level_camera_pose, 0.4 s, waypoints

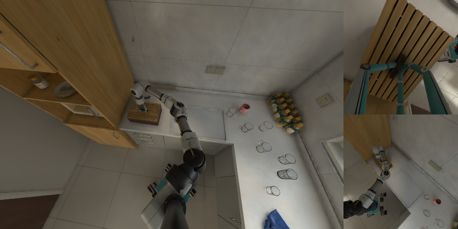R -280 959 617, -2 100 -2, -15 -2 -99, 5, tips 0 -20 197, 3 1 199, -3 1 199. Base. Head -46 59. Camera 1076, 0 86 51, 100 0 0
R430740404498600498485498401005t500500500i500500500m500500500 B500500500 E500500

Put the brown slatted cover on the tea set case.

R430740405497600494485494401050t500529489i461479474m539479474
